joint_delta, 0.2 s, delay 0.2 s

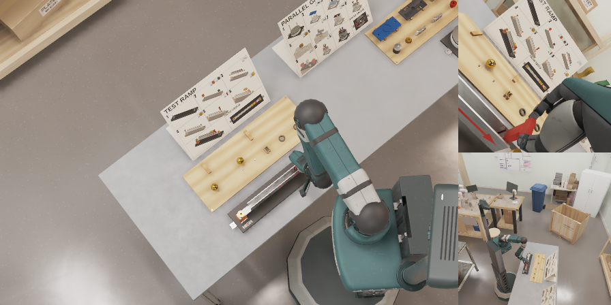R joints 63 69 135 -68 -11, 226 -311 154, -5 -17 -98, 58 -80 11, 13, tips 15 27 124, 16 66 125, 6 45 63. Torso joints 975. Base. Camera 360 371 2363, 6 -32 -95, -100 5 -8

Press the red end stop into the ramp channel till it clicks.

R499477492565501487t502519494i502482494m500500500 B500500500
